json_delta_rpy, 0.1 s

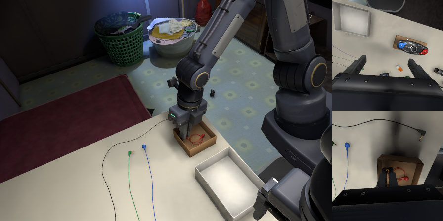R 407 -323 836, 17 0 -99, -98 -3 -17, 5. L 511 59 1049, 0 0 -100, 0 100 0, 110. Camera 669 42 1421, -34 -60 -72, -80 59 -11

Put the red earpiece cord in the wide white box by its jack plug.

{"right": {"position": {"x": 0.1, "y": 0.3, "z": 19.1}, "rotation": {"roll": 0.1, "pitch": 0.3, "yaw": 0.0}, "grip": 0.00}}
